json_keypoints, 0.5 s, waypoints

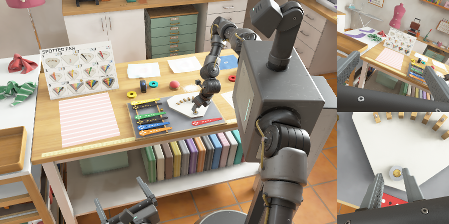R 250 -467 71, 29 -29 -91, -71 -71 0, 33. L 508 377 475, 52 -85 -9, -85 -52 9, 110. Camera 372 832 1152, 2 -76 -65, -100 -3 1
{"right": {"points": [214.5, -431.9, 180.1, 268.3, -448.0, 70.8, 231.0, -485.4, 70.7]}, "left": {"points": [446.5, 479.5, 485.3, 453.5, 343.3, 480.7, 563.5, 411.3, 468.5]}}

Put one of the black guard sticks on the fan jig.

{"right": {"points": [340.0, -429.1, 199.9, 374.8, -412.0, 83.3, 360.6, -462.8, 83.6]}, "left": {"points": [446.5, 479.8, 485.1, 453.7, 343.6, 480.5, 563.7, 411.9, 468.3]}}
